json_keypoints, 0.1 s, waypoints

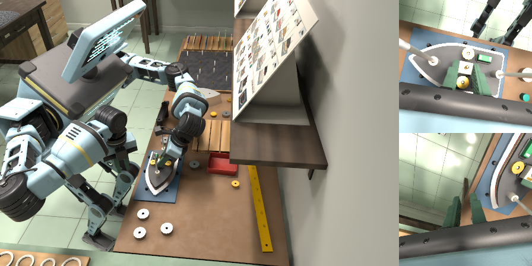R 405 -200 109, -1 0 -100, 61 79 0, 19. L 486 -85 69, -53 -18 -83, -31 95 -1, 25. Base. Camera 934 -743 862, -31 70 -65, 92 40 -1
{"right": {"points": [406.5, -200.0, 229.3, 393.6, -215.0, 109.4, 417.2, -184.3, 109.3]}, "left": {"points": [549.4, -63.4, 168.7, 479.3, -64.0, 68.7, 493.3, -106.5, 69.2]}, "base": [0.0, 0.0, 0.000]}

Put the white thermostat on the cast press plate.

{"right": {"points": [406.6, -200.0, 229.4, 393.4, -214.8, 109.5, 417.3, -184.4, 109.3]}, "left": {"points": [549.9, -63.5, 163.3, 483.0, -75.8, 63.9, 489.3, -94.8, 64.0]}, "base": [0.3, 0.1, 0.000]}
